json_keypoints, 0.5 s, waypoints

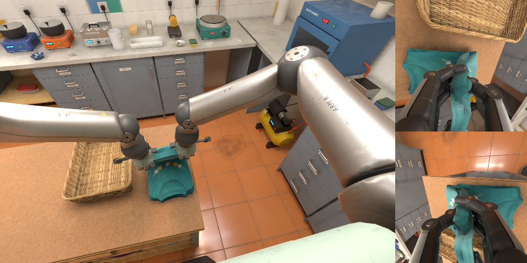R 584 -67 172, 40 2 -92, -91 -4 -40, 2, tips 0 -4 142, 23 -3 141, 0 15 148, -23 6 145. L 572 93 170, 39 2 -92, 92 4 39, 5, tips 0 7 142, 23 0 142, 0 -15 148, -23 -7 145. Base. Camera 132 -18 822, 63 -15 -76, -23 -97 0
{"right": {"points": [535.6, -68.4, 281.9, 593.8, -66.1, 176.5, 574.0, -67.0, 167.8], "thumb": [0.0, -4.1, 141.6], "index": [23.0, -2.7, 140.6], "middle": [0.0, 15.3, 147.7], "ring": [-23.0, 5.5, 144.7]}, "left": {"points": [525.0, 90.5, 280.6, 583.7, 93.2, 175.2, 561.1, 92.1, 165.5], "thumb": [0.0, 7.2, 142.4], "index": [23.0, -0.3, 142.2], "middle": [0.0, -15.1, 147.7], "ring": [-23.0, -6.6, 145.0]}, "base": [0.0, 0.0, 0.000]}

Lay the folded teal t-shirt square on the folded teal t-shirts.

{"right": {"points": [456.2, -65.9, 213.0, 541.1, -63.6, 127.7, 525.8, -64.0, 114.8], "thumb": [0.0, 13.0, 131.3], "index": [23.0, -2.6, 140.5], "middle": [0.0, -4.7, 139.7], "ring": [-23.0, -4.3, 140.0]}, "left": {"points": [448.7, 94.1, 212.0, 532.7, 95.8, 125.7, 517.2, 95.4, 113.0], "thumb": [0.0, -12.5, 130.8], "index": [23.0, 2.0, 141.1], "middle": [0.0, 4.1, 140.3], "ring": [-23.0, 2.6, 141.0]}}
